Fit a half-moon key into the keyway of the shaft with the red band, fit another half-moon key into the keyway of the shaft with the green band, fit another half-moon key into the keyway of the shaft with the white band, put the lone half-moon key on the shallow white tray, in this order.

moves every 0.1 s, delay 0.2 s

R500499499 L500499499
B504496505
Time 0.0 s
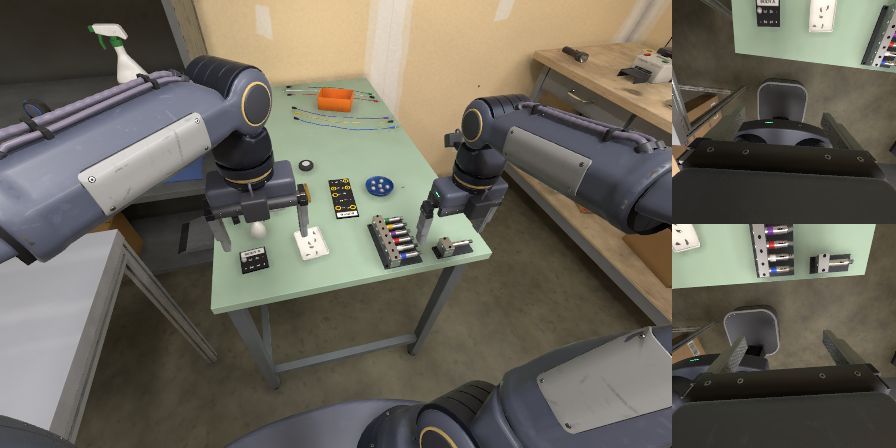C547 R552608344500600500597500524110e569533270 L470592328500600500597500524110e431531260

B513488518
L500500500 B525478533
B534470544
B537468547
R500500500 B533471542
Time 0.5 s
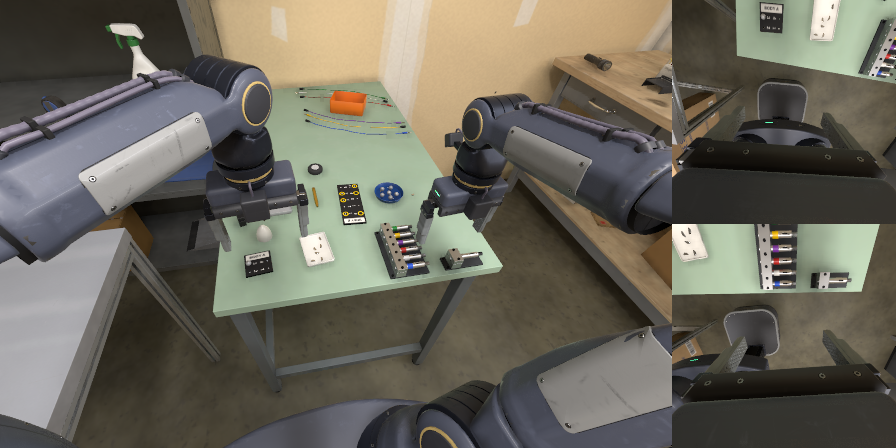C547 R552608345500600500597500524110e568533267 L470591328500600500597500524110e430531260

B523479530
B510491514
hold
hold
hold
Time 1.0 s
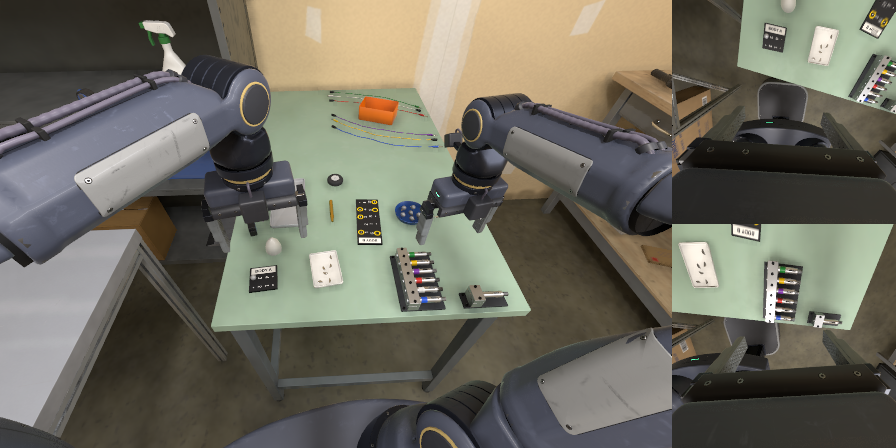C547 R552608343500600500597500524110e568533268 L469592327500600500597500524110e430531259

hold
hold
hold
hold
R492503502499501504460 L503510505500499500460
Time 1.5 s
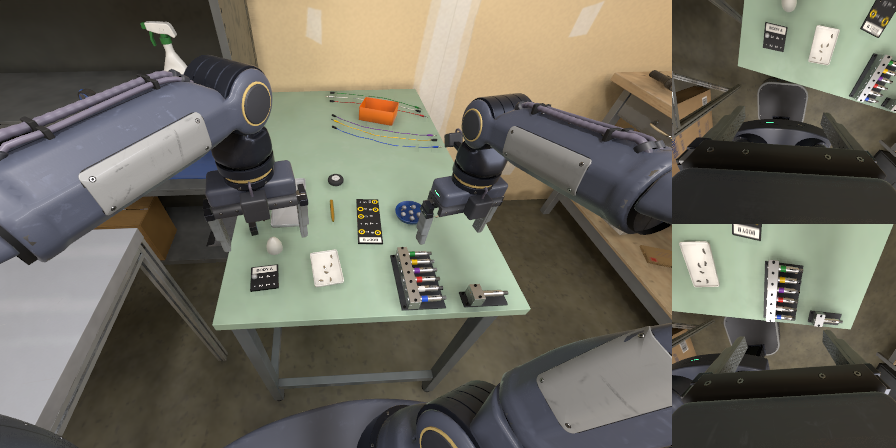C547 R552608344500600500597500524110e569533269 L470592328500600500597500524110e431531260

R484508505499501508460 L507523513500498500460
R478513508498502511460 L510534520500497500460
R474514508498503513500 L511539522500497500500
R471515509498503515500 L513543523501496500460
R471515509498502516460 L513543524501496500460
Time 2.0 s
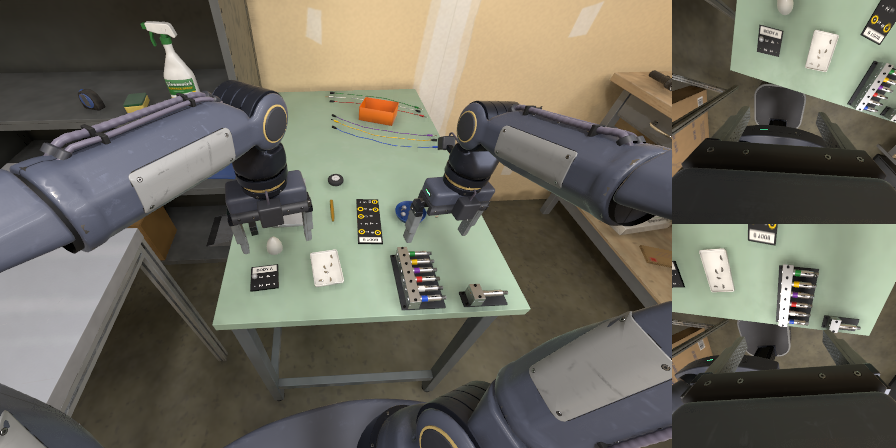C547 R545612347488599498597512521105e567533273 L473602334500600499596500527089e434533266

R471515509498502515460 L513542524501496500460
R470515509498503515460 L513543525501496499460
R470515509497503515460 L513543524501496499471
R470515509497503516471 L513543524501497500500
R471515509498503515500 L513542524501497500500
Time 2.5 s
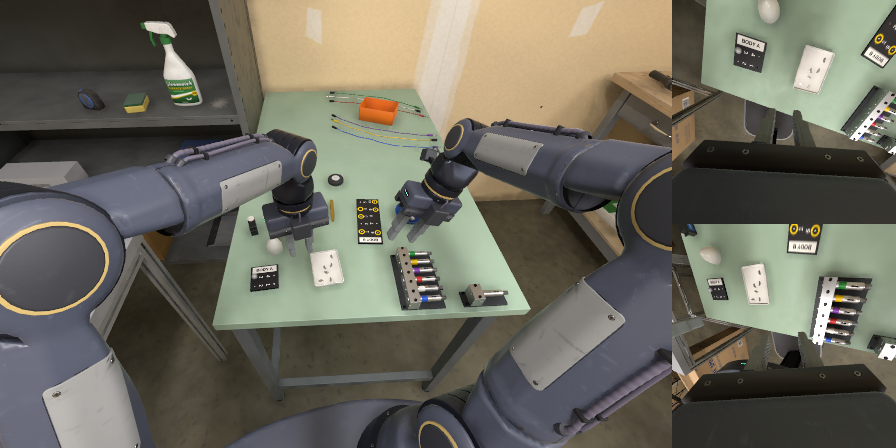C547 R530621353461592495591540516033e564534284 L480626348500600500594500534017e443539282

R471515509498503515500 L512543524501496499500
R471514509498503515500 L511543522500496499500
R474513509498502514500 L510540520500497500500
R479510506499502511500 L508531514501497500500
R485508504499502508500 L505523509
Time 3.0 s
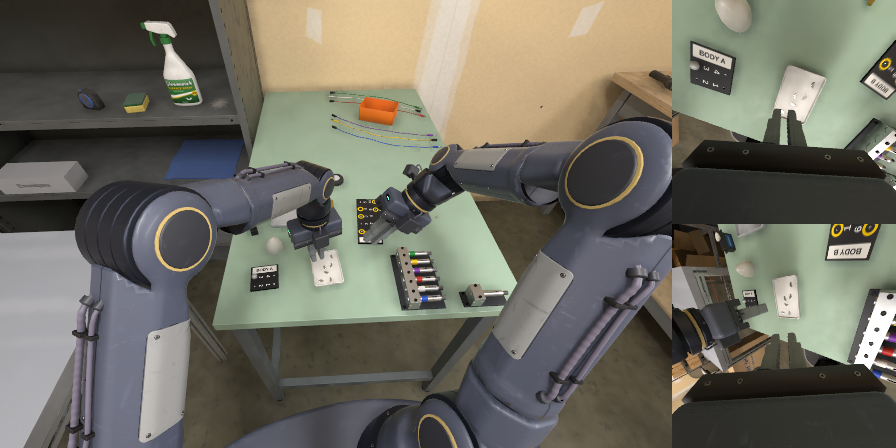C547 R515629358437578493577563509011e561538297 L487649360500600499592500540009e453552298

R491503500 L502511504
R497500499500500501500 L500503501
hold
hold
hold
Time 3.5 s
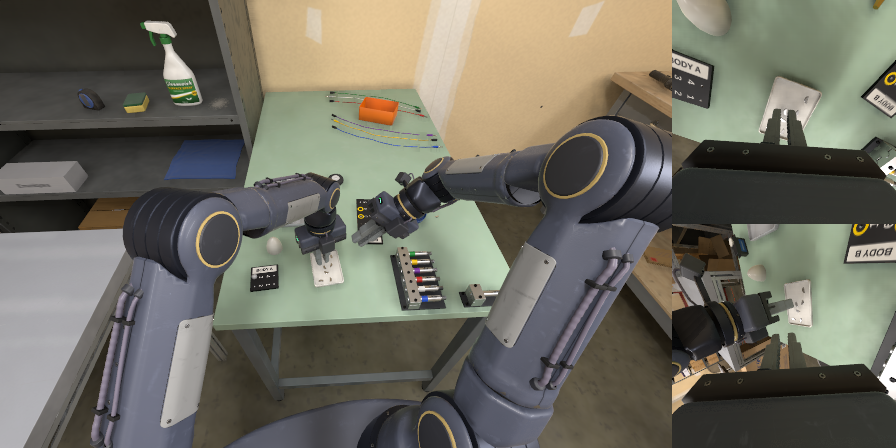C547 R510632360430571493571570507011e561541303 L489657364500600500591500542009e457560304

hold
L499499498
R499499498 L499498498
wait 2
R499499499
hold
L499501499500498500500
L499505500500495500500
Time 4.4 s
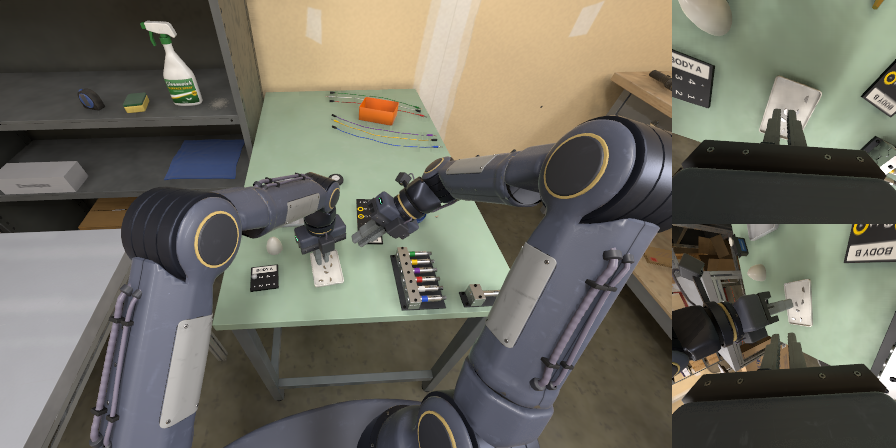C547 R509632360430571493571570507011e561541303 L489657364500600500591500542009e457559303

L500507500500495500500
L500508500
L500508499
L499508499
L499507499
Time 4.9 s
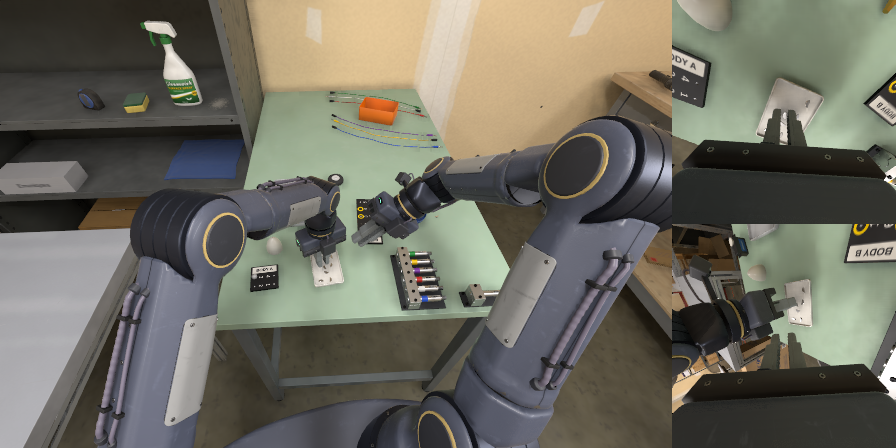C547 R509632360430571493571570507011e561541303 L489661364500600500588500547009e458561305

L499507499
L499505499
hold
R499499499
hold
hold
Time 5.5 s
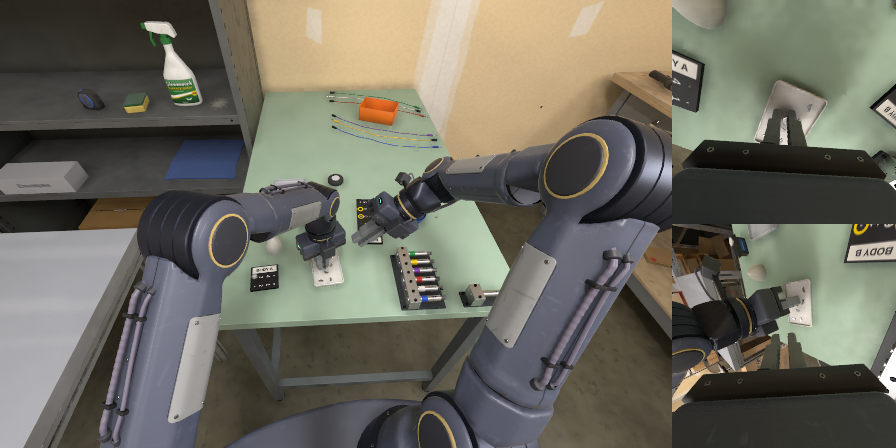C547 R509632360430571493571570507011e561541303 L489663364500600500588500547009e458562306

L500501499
L500500499500500500497
hold
hold
hold
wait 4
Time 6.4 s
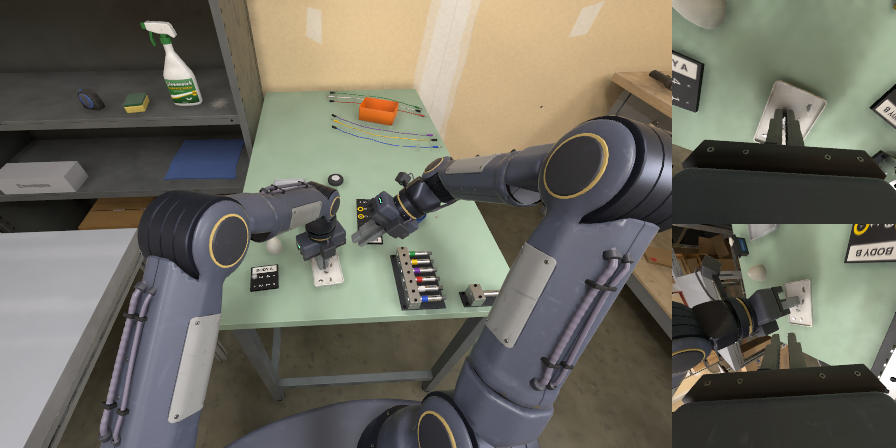C547 R509632360430571493571570507011e561541303 L489663364500600500588500547004e458562306

L500493499501501498500
L500486499502502495500
L500484499503504491500
L501487498504507487500
R497501498 L501489498504508485500
R495504497 L502489499505508484500
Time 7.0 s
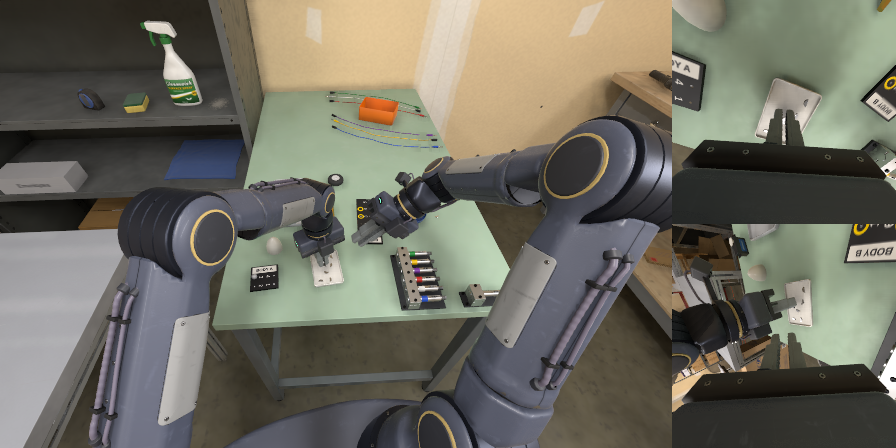C547 R509632360430571493571570507011e561541303 L489659364507600502590493544004e454559304

R492507497 L503489499505507484500
R491509497 L504489499505507484500
R490509496 L504489499504507484500
R490509496 L505490499504508484500
R490508497 L505490499505508484500
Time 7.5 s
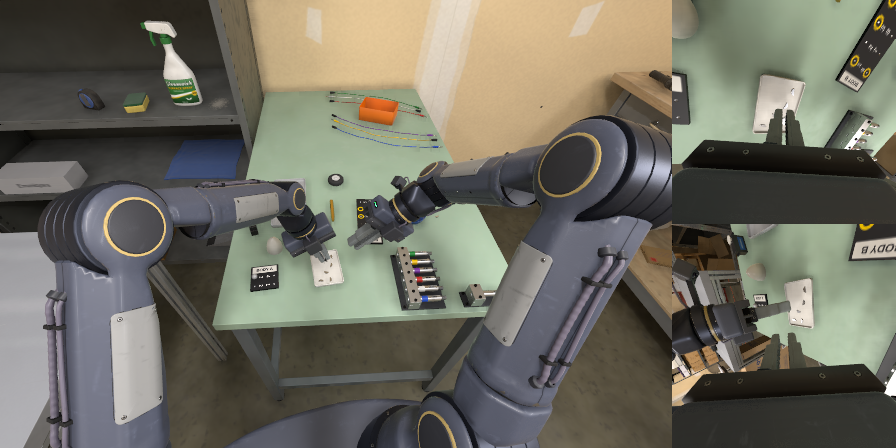C547 R507635359430571493571570507011e560542305 L491654364535593507589465530005e436557303

R490509498500500501500 L505490499505507485500
R490509498 L504490499505507485500
R491509499 L505491498504507486500
R491508500 L503493499503505489500
R491508501 L503495499502504492500
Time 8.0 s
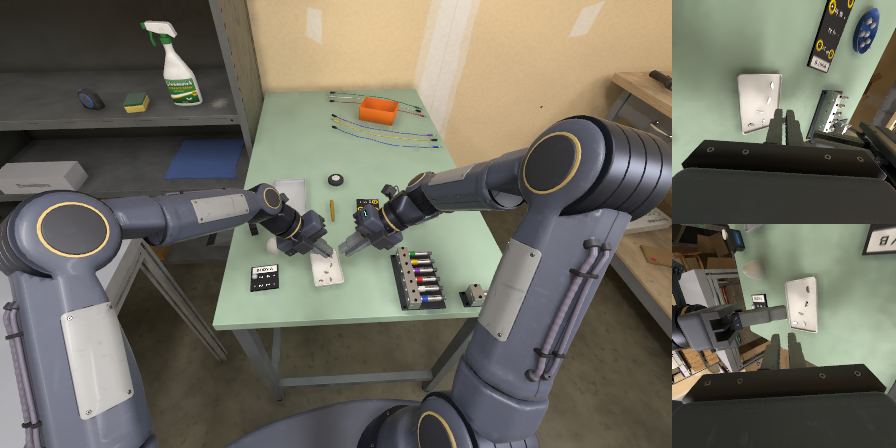C547 R502640358429570493570571507011e559543308 L494649364560579508578439514005e419563304

R493506501501500500500 L501497499502502495500
R495504500
R498501499 L500499499
hold
hold
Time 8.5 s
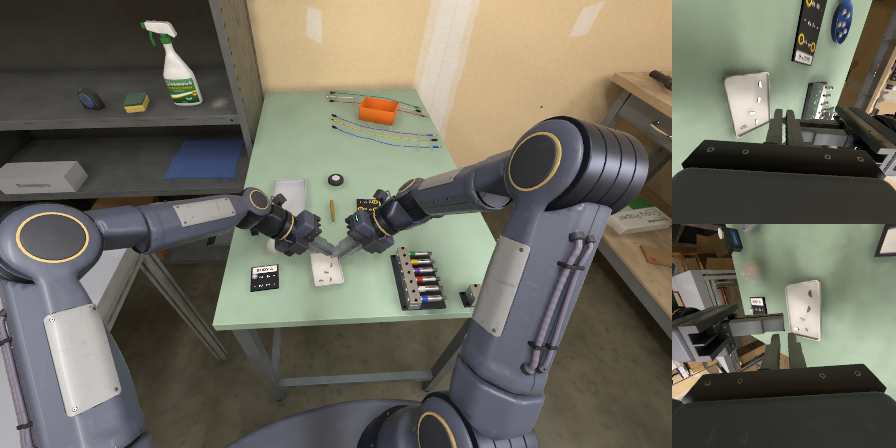C547 R498644359429570493570571507011e557545312 L495647364571571507570429507005e412568304

hold
R496502499
R494505499
R494505499
R496503500
hold
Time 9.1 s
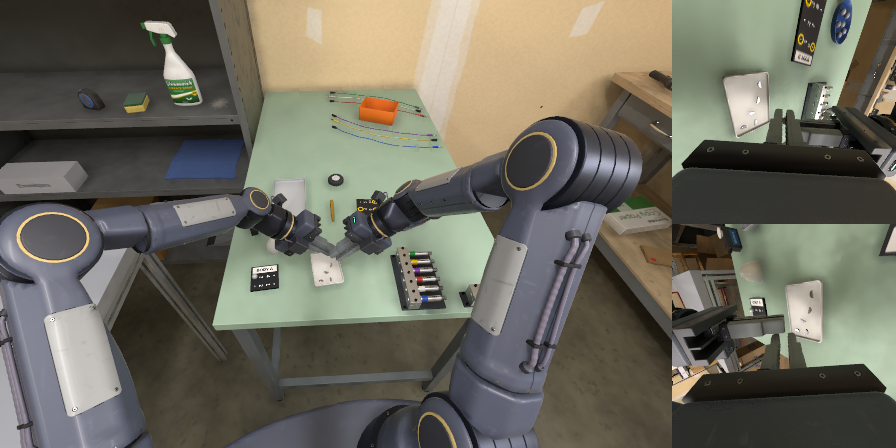C547 R496645359429570493570571507011e557546313 L495647364570571507570429507005e412568304

R499500499
R500500498500500499489
hold
R500499499500500500500
hold
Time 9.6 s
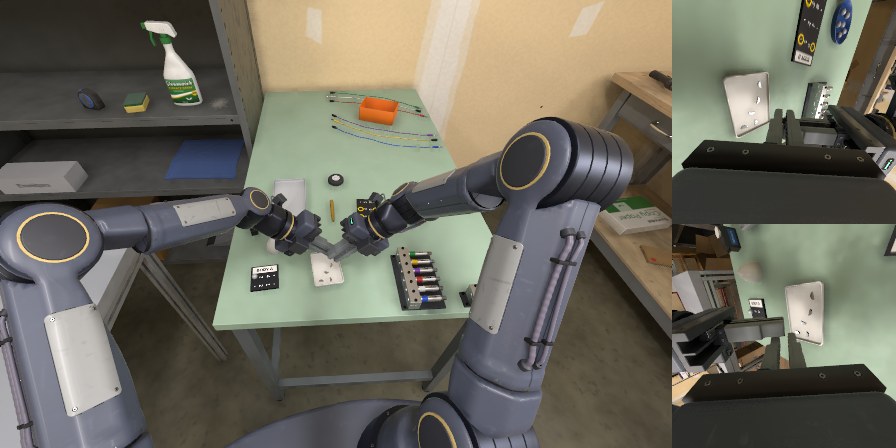C547 R495646359430571493570571507011e556547314 L495647364570571507570429507005e412568304

hold
hold
hold
hold
L500499499500500500506
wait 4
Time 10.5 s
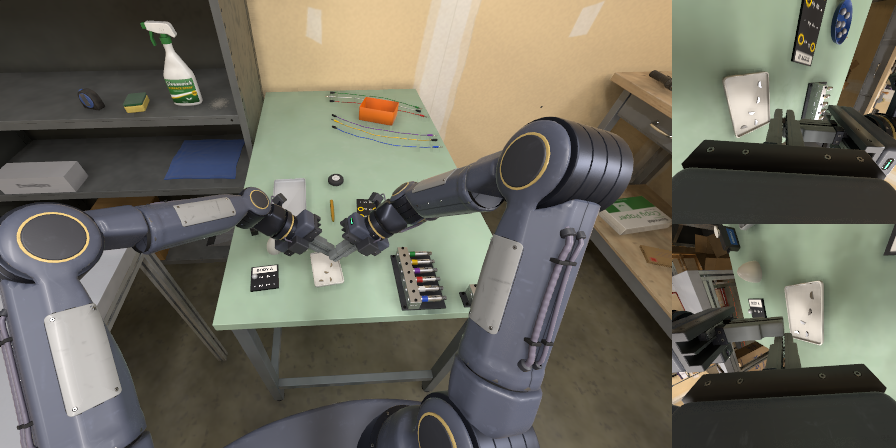C547 R495646359430571493570571507002e556547314 L495647364570571507570429507005e412568304

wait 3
L496497500
R501498499 L493494501
R506494498502498499500 L494493501498497502500
R513490498504495497500 L496494500497494503500
R518491497506490495500 L496494500496490505500
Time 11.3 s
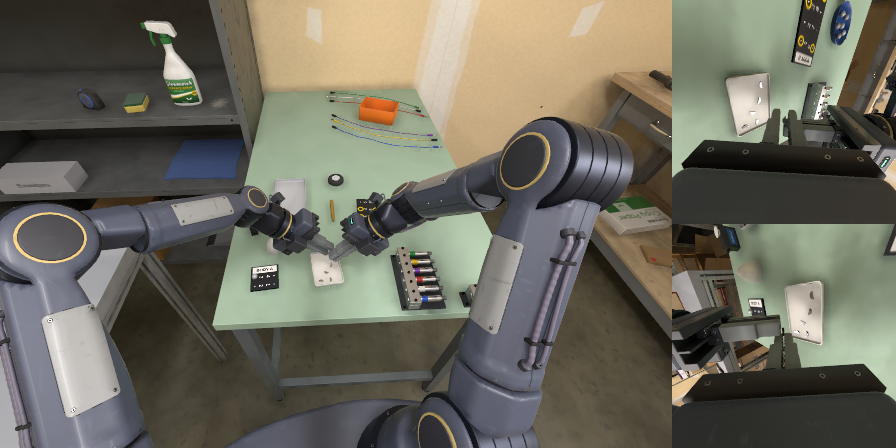C547 R496646359430571493570571507002e556546314 L494646365570571507570429507011e412568304

R521494497508487493500 L495495500494488506500
R522498497509486492500 L494494501494487506500
R522500496509486492500 L494496500494487506500
R522501496509485492500 L494499498494487507500
R523501496509485492500 L495502497494486507500
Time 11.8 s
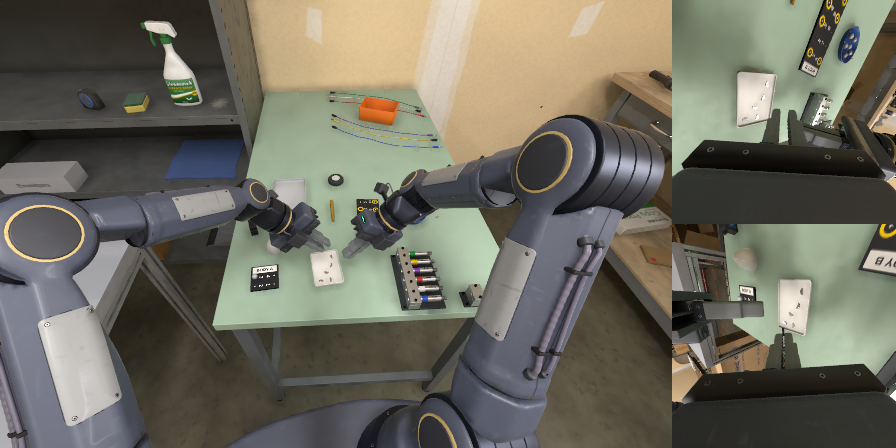C547 R505643358438578490574562528002e558543309 L491643365562577512573437526011e417560300

R523501496509485492500 L497504496494486506500
R522501496509486492500 L498506496494487506500
R522501496510486491500 L499507496494487507500
R523501496510485491500 L500507496494487507500
R523501496509485492500 L500506496494487507500
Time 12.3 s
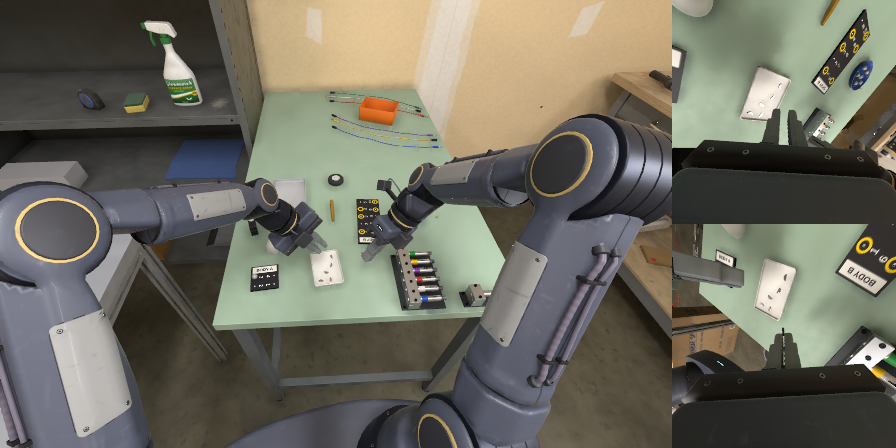C547 R517644356453588489570545556002e559541305 L489644364549585517570450550011e427552297

R523501496509485492500 L499506496494487507500
R522501496509486492500 L500506496494487506500
R522501496510486492500 L500506496494487506500
R522502496510485492500 L500507496494487507500
R523501496509485492500 L500507496494487507500
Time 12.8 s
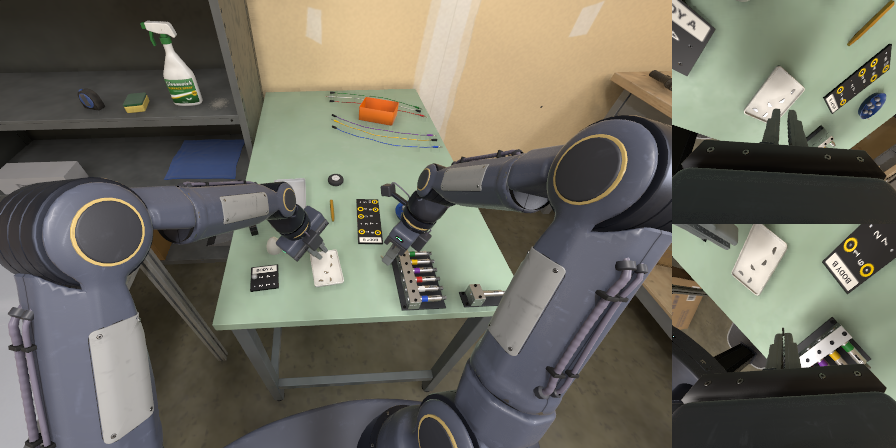C547 R529645355469595494557523579002e560539299 L489648363534592517561465571011e440549295

R523501496509486491500 L500507496494487506500
R522501496509486492500 L499506496494487506500
R521502496509486492500 L500506496494487506500
R521503496510486492500 L500506496495487506500
R521504496510485492500 L500507496494487507500
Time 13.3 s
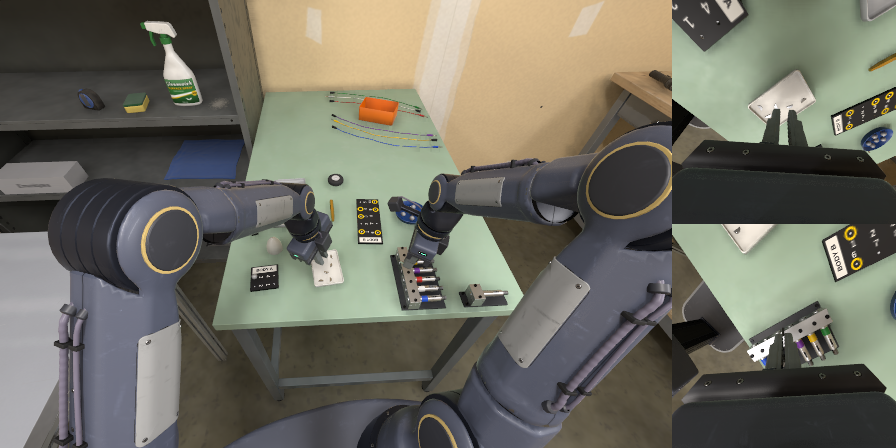C547 R541646353483598505535501594002e563536292 L489652361519597512545480587011e452550295

R521505496509486492500 L500506496494487507500
R520508497509487492500 L500506496494487506500
R517509497509487492500 L500506496495488505500
R513508497507489494500 L499504497496491504500
R510506497505492496500 L499503497497493504500
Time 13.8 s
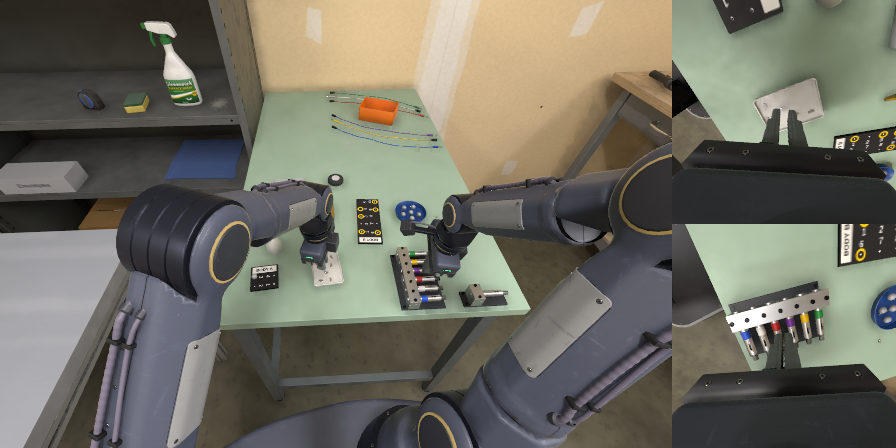C547 R553649351495598519508482598002e565535287 L489656360505600504524494597011e463553296

hold
R501500499501499499500
R499499499
hold
R499500499
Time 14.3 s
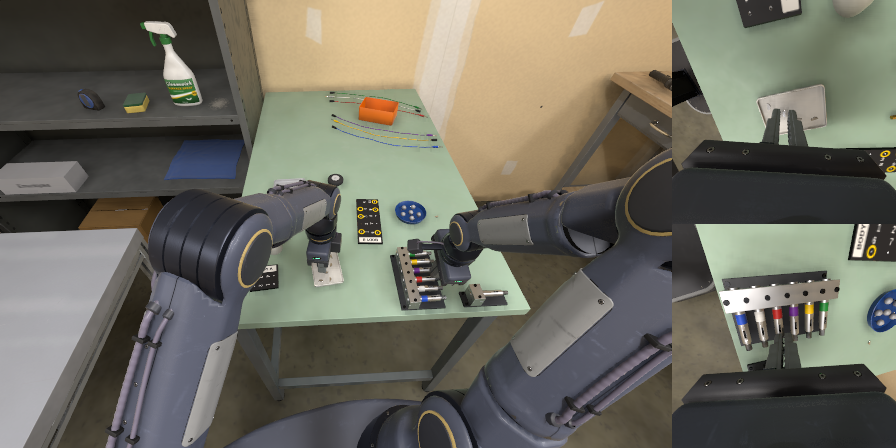C547 R557652351498597526495474596002e565535286 L489657359500600500514500599011e467556297

R500504499
R501508499500501500500
R500508498
R500506498
hold
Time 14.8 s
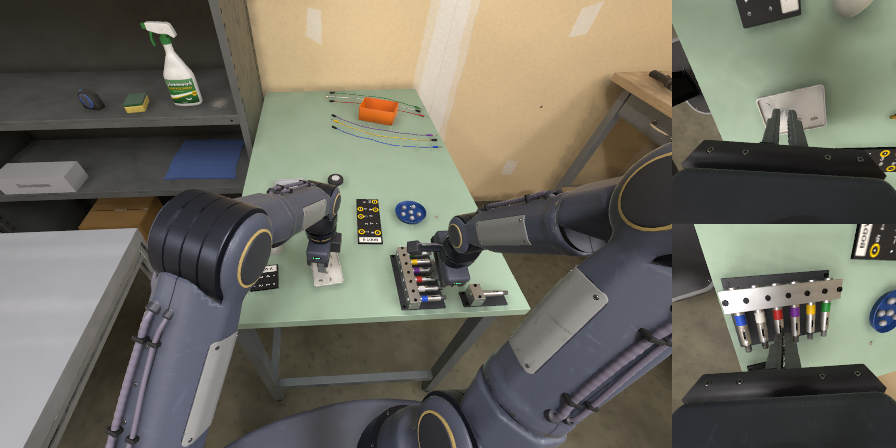C547 R557654351498597526496474597002e565536288 L489657359500600500514500599011e467556297

R500500498 L500500499
R500500497497500499500 L500506499500501500500
R500500497493500499500 L499512499499502500500
R500500497488500499500 L499512499
R499500498485500499500 L499509499
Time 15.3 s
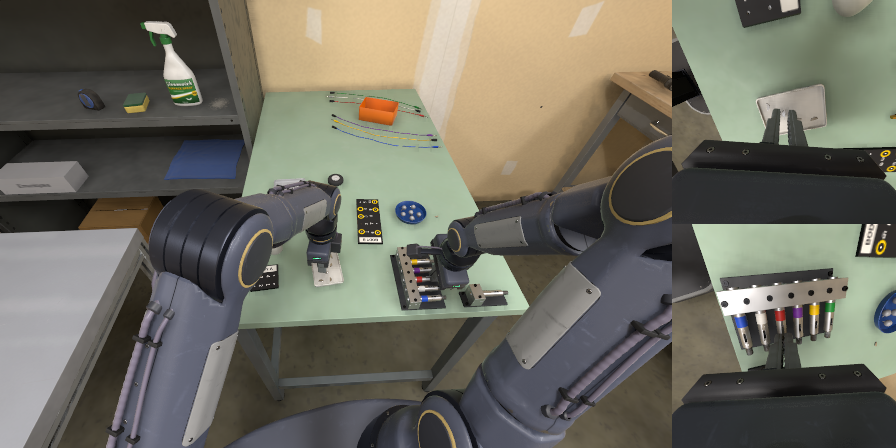C547 R557656350499597525496475597002e565536289 L490658359500600500515500599011e468556297

R499500498484502499500 L500506499
R499501498487502500500 L499505499
R499501499493498500500
R499501500499494500500
hold
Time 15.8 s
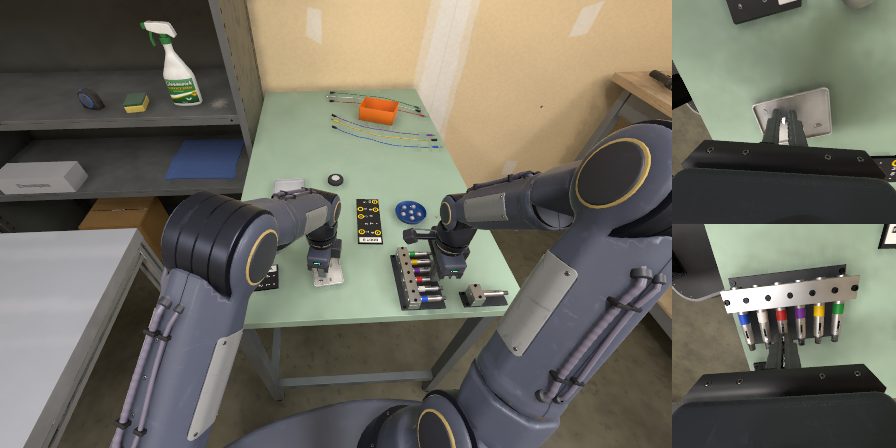C547 R557656350500600501498499600002e564539297 L490663359500600499516501599010e468559299

R499500499501500500500
R499500499500502500500
hold
hold
hold
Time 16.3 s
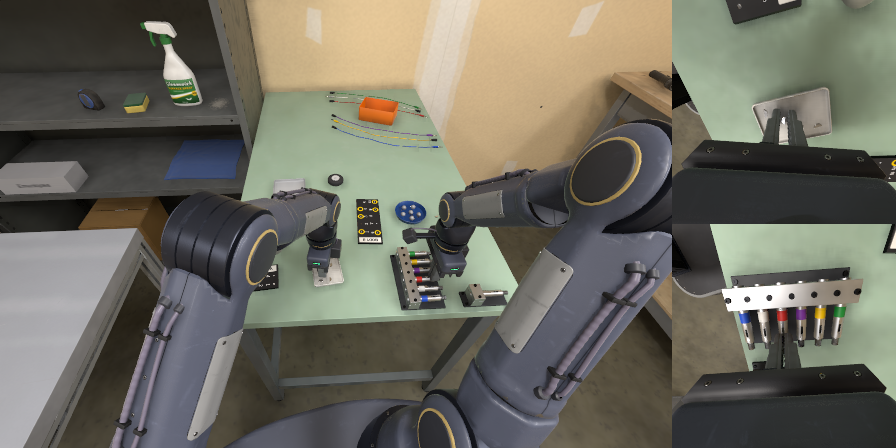C547 R557656351500600500494500600002e564539298 L489663359500600500516500599011e468559299

R499499499500500500510 L499500499500500500496
R499499499500500500507
hold
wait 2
R500499499 L499500499500500500497
hold
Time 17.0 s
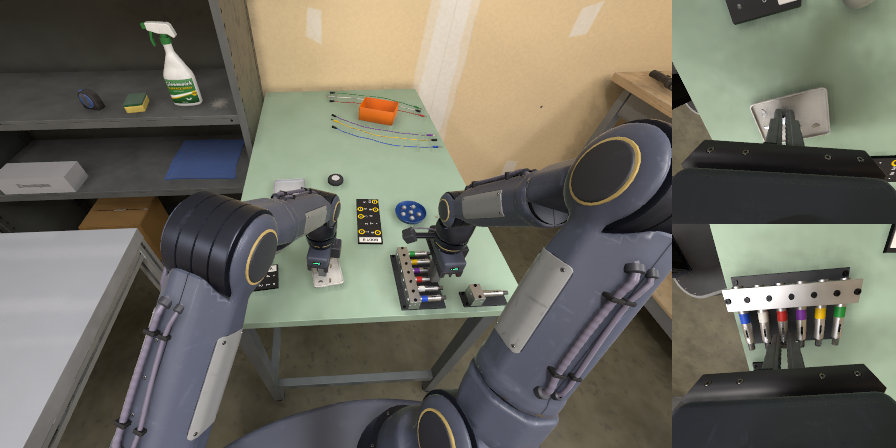C547 R557656350500600499494501600008e564539298 L489663359500600500516500599005e468559299

hold
L500500498500500500508
hold
hold
hold
hold
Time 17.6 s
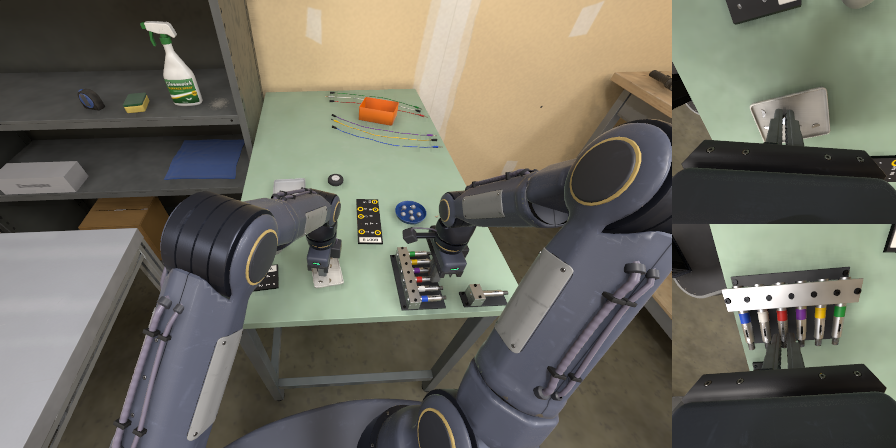C547 R557656350500600499494501600008e564539298 L489663359500600500516500599005e468559299

R497495499500501500500 L499493499501502499500
R495492498 L499487499503505497500
R493493495501501500500 L500486500505510495500
R492497492 L500490500506514493500
R495501494 L500492500507515492500
R498503497 L500492500508515492500
